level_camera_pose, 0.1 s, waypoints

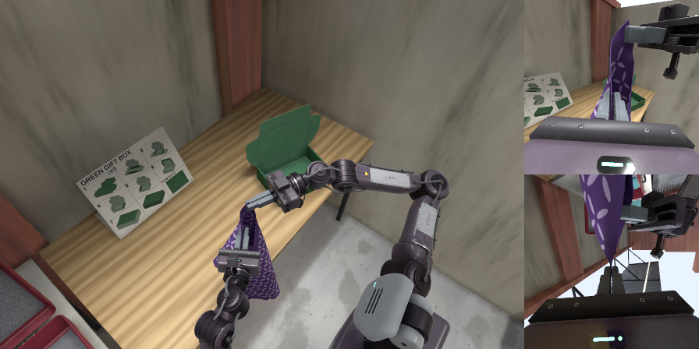R -20 763 524, -90 9 -43, 43 0 -90, 2. L -42 863 498, 8 8 99, 100 0 -8, 7. Base. Camera 2073, 1 77 64, 100 -1 0
R495691381410509457543500410002 L490716375508508599600500492007 B500500500

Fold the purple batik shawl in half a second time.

R495691381410509457543500410000 L489720375508507599600500492009
